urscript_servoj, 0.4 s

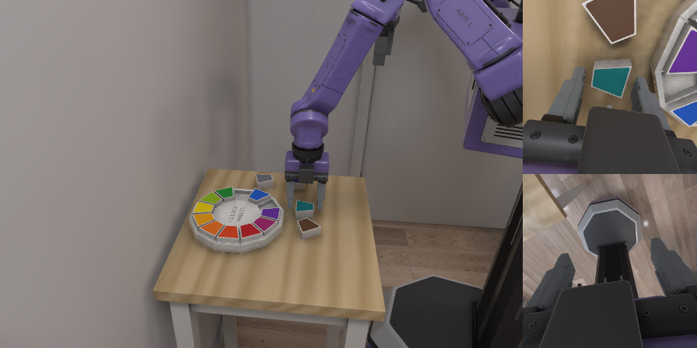R joints 141 31 71 116 102 98 -135, 355 -55 293, 0 0 -100, 0 -100 0, 94. L joints 139 -3 -11 116 30 -30 87, 437 306 35, 0 0 -100, 96 28 0, 58. Torso joints 697. Camera 204 1088 606, 34 -78 -52, -92 -40 -1
servoj([2.4529, 0.5413, 1.2385, 2.0265, 1.7854, 1.7175, -2.3648]) # right
rq_move(0) # right
servoj([2.4326, -0.0530, -0.2003, 2.0266, 0.5241, -0.5281, 1.5182]) # left
rq_move(98) # left
set_torso([0.697])

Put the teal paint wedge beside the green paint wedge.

servoj([2.4524, 0.5404, 1.2383, 2.0255, 1.7855, 1.7177, -2.3652]) # right
servoj([2.4020, -0.0436, -0.1951, 2.0177, 0.5220, -0.4984, 1.5037]) # left
